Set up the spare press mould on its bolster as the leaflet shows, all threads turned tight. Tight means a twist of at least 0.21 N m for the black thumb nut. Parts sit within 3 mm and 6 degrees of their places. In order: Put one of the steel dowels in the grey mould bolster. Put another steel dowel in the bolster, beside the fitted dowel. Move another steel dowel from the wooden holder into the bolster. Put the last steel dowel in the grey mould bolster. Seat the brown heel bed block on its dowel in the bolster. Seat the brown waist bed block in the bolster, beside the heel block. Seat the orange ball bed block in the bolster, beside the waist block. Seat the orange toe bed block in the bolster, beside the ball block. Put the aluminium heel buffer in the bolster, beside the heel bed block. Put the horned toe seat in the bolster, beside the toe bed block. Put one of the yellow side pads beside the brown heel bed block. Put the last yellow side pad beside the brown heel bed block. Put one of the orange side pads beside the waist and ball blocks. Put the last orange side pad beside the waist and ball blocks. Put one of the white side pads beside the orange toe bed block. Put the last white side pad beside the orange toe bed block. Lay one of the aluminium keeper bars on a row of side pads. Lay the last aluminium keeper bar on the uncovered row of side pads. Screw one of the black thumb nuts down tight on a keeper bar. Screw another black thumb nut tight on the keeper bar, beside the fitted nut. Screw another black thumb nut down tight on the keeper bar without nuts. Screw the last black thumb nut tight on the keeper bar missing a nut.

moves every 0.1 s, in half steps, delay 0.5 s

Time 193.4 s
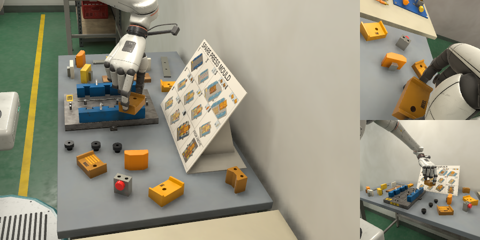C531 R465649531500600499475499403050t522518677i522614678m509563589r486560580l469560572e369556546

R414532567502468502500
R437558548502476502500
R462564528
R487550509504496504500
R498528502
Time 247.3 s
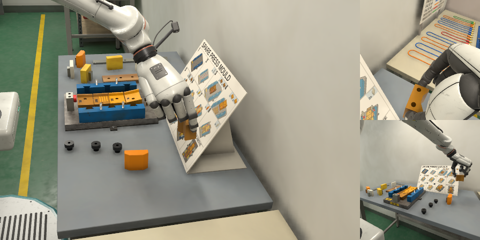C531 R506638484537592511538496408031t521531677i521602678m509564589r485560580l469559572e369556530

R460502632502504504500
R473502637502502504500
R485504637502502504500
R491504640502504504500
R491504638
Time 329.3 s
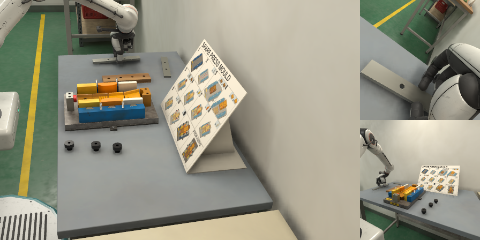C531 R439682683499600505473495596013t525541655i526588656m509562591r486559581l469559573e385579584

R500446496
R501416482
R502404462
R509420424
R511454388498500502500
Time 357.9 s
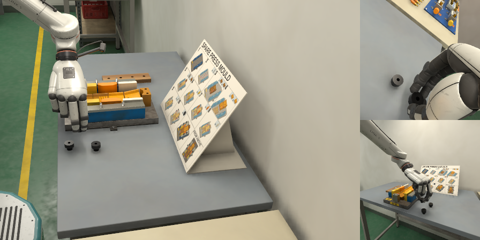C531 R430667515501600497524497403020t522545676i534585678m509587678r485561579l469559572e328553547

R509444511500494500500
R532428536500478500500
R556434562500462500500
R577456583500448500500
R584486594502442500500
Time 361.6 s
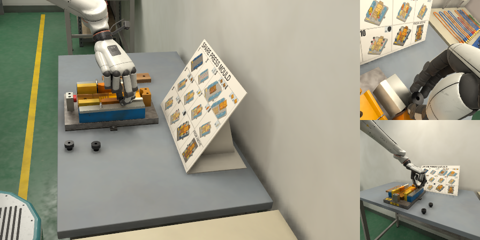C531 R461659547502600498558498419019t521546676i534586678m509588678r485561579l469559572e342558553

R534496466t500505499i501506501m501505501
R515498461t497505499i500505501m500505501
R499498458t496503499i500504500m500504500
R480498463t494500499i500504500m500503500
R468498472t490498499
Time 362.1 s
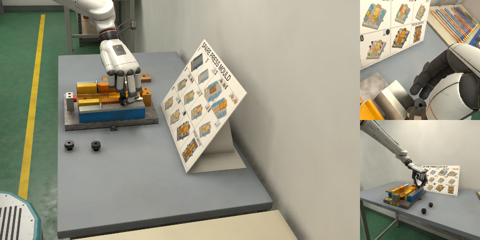C531 R466659547501600497557498418023t522539677i533582677m509585677r485561579l469559572e347560554

R463496489t491494500
R461500507500498500500t493492500
R470500522t496491501r501500500l499500500
R482500533t499491501
R498500536t502492502
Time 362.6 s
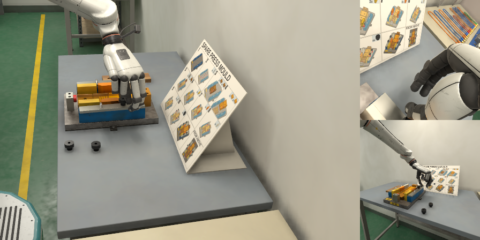C531 R468659537501600498556497417024t525546676i534590678m509592678r485561579l469559572e349561552

R512500535t504494502
R526498524t506498501r499500500l501500500
R534498508t507502500
R535498492t507505500
R528498478t505509499
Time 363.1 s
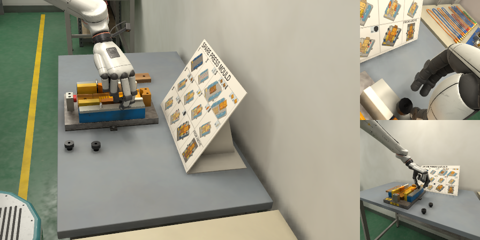C531 R461659541501600498557497418031t514539675i534591678m509593678r486561579l467559572e343558552

R514498467t503512499
R501496460t499513498
R482496463t495512498
R470498470t491509498
R461496485t488502499
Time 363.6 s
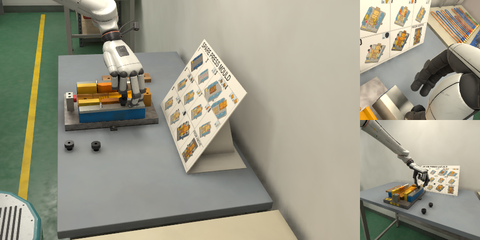C531 R469659544500600498557498418040t524531678i534591678m509593678r486561579l468559572e350562554

R462498505t491497500
R472498522t495495501
R484500531t499493502i500501500r500500501l501500501
R498500534t502493502
R512500533t504492502
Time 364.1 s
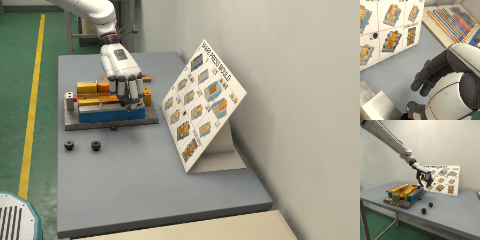C531 R466659537501600498556498417023t523548675i534591678m509593678r486561579l468559572e347560551

R528500524t508493502
R537500511t511498501
R537500492t511504500
R530498476t508509499
R514498465t503511498
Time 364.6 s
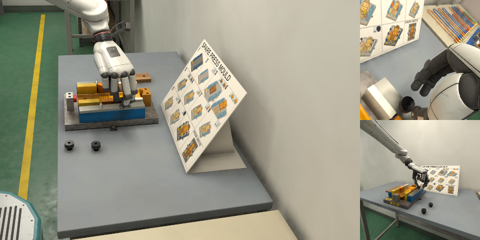C531 R462659544501600497557497418032t512539676i534592678m509593678r486561580l468559573e344558553

R501496462t499512498
R484496465t495510498
R470498472t492505499
R463498487t491500500
R464500504t493496501
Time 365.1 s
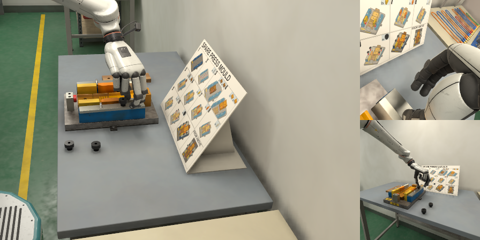C531 R469659543500600498557498418037t527534678i534592678m509593678r486561580l468559573e350562554

R471500520t494493501l500499500
R482498533t496490502
R498500536t500489502r500499500
R512500535t503489503
R526502526t507491502
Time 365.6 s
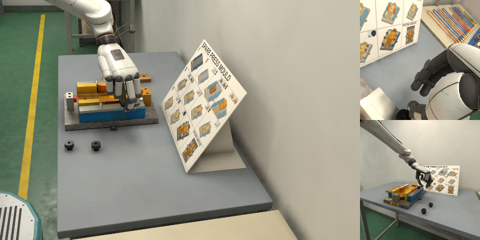C531 R463659537501600498557497418021t521550674i534592678m509593678r486561580l468559573e344559551

R535502510t510497501
R537502492t509503500
R530498476t507508500
R514498465t503511499
R503496462t499512498
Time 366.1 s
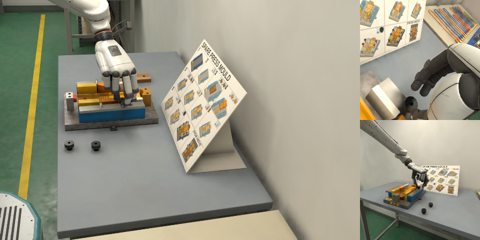C531 R462659545501600497557497418035t513537676i534592678m509593678r486560580l468558573e344558553

R498498470t496515498
Rt492517497
Rt490509498
Rt492502499i500501500r500500502l501500502
Rt498496501r500499503l502498503
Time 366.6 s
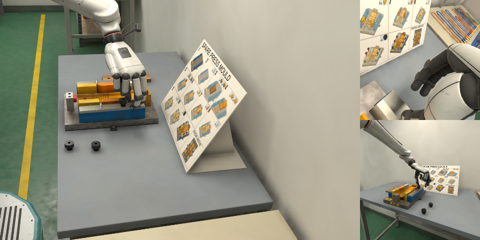C531 R469659542501600498557498418041t529530678i534592678m509593678r486560580l468558573e350562553

Rt500494501r500496505l502498507
R492498495t501494501r500496505
R479498487t501494501r500498504l501500505
R467498488t500493502r500500503
R462500499t497492502
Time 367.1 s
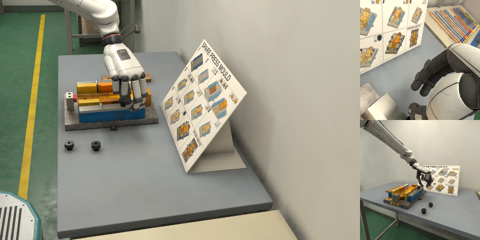C531 R469659539501600498557497418026t520546675i534593678m509593678r486560582l469557575e349561552

R465502516t495489502r500501502
R470500528t492484503
R480498531t495480504
Rt500483503
Rt504487502
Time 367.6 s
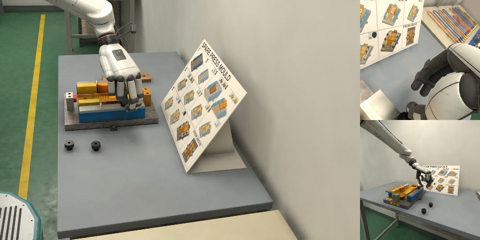C531 R466659536502600498557497418023t526549675i534593678m509593678r486556589l470556581e346560551

R500500502t503496500
R498498500t503506499
R502498506t502510499
R509498519t501510499
R520498523t502510499
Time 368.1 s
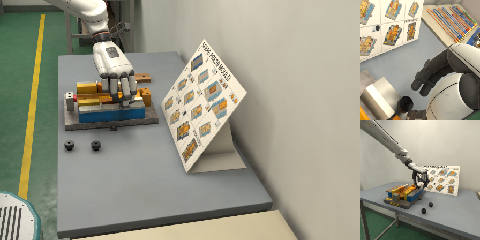C531 R461659541501600497557497418041t518531678i534593678m509593678r486557590l470556582e342558552

R531496514t504509498
R536496500t506510498
R535496484t510514498
R528496478t509518497
R513498483t503519497
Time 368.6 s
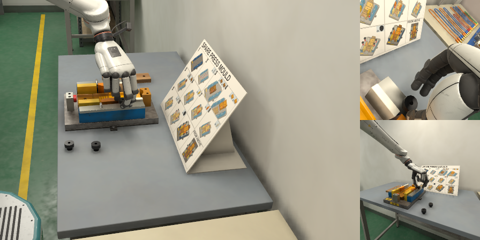C531 R463659545501600497557497418037t517535677i534593678m509593678r486557590l470556582e345559553

Rt498511498
Rt497498501r500500502l500500501
Rt496492502r500500503l500500502
R498498498i500499500
R496498496t496491501
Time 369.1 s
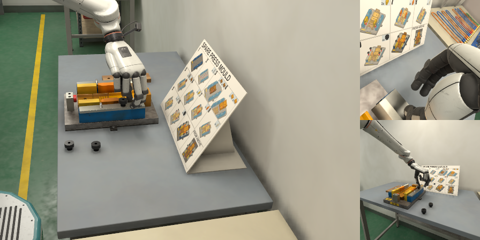C531 R470659543500600498557498418025t526546675i534593678m509593678r486557590l470556582e350562553

R495500486t496491501
R492500471t495491501
R480500469t493492501
R468500472t489495500
R457500485t485496500
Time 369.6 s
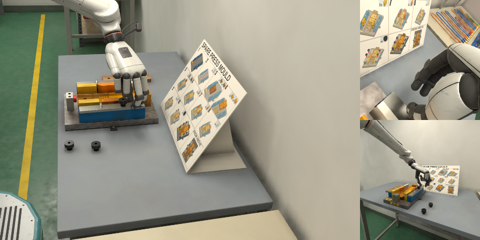C531 R470659542501600498557497418026t525546676i534592678m509593678r486557593l470556584e350562553

R454502495t483495501
R462500497t476493502
Rt472488503
Rt461486502
Rt457484501
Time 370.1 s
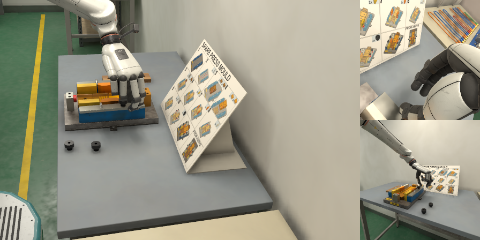C531 R467659538503600498556497417029t541542675i534592678m509593678r486557593l470556584e346560552

R484500493t454482500i500501500m500501500
R514498499t454480500l500499501
R540496507t454479499r500500501
R528488506t460482498
R498480504502490502500t468487497l501500500
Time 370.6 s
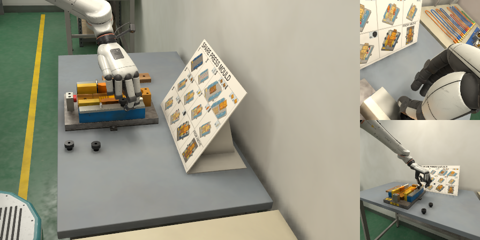C531 R465659539503600497555496416024t545548675i534592678m509593678r486557593l470556584e345559552

R450480525502474500500
R417498547502454502500t483489498
R439500536500438500500t515505502
R477500512500428502500t524512503
R496500498502432502500t524511502
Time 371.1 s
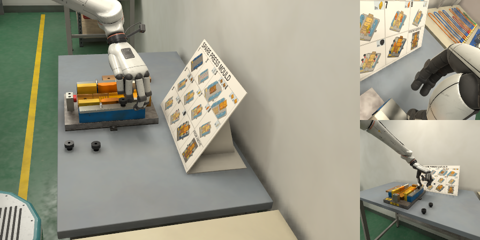C531 R472657541502600497556497417035t508537675i534593678m509594678r486557594l470555585e351562553

R498498496504446500500
R498496496504454498500
R500496496502460498500
R500496496502464498500
R498496496502466500500
